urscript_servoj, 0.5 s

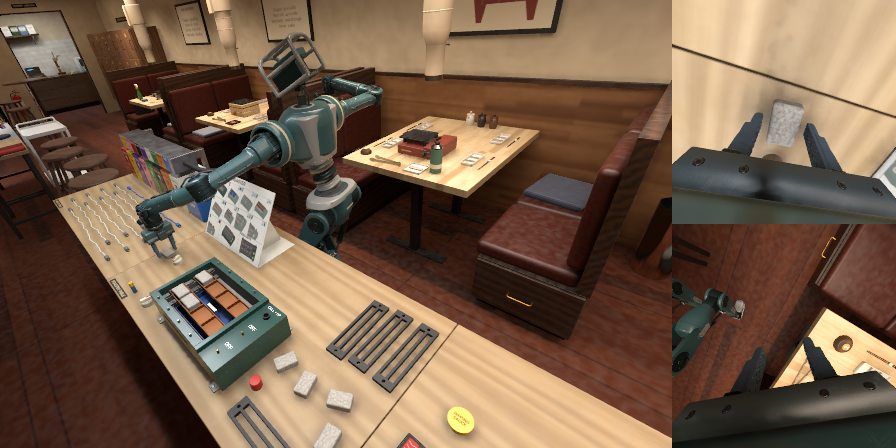R joints 83 117 -68 114 -80 103 -28, 221 -538 279, 1 0 -100, 46 -89 0, 52. L joints 52 73 -69 64 88 -71 -21, 414 592 25, 1 -1 -100, -18 -98 1, 58. Torso joints 397. Base. Camera -836 1183 814, 46 -71 -54, -87 -49 -9
servoj([1.4511, 2.0384, -1.1826, 1.9940, -1.4030, 1.7968, -0.4914]) # right
rq_move(134) # right
servoj([0.9041, 1.2815, -1.2110, 1.1204, 1.5393, -1.2339, -0.3704]) # left
rq_move(121) # left
set_torso([0.397])
set_base([0.000, 0.000, 0.0000])

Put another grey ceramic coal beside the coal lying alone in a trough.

servoj([0.9039, 1.2828, -1.2105, 1.1223, 1.5393, -1.2343, -0.3696]) # left
rq_move(183) # left
set_base([0.000, 0.000, 0.0002])
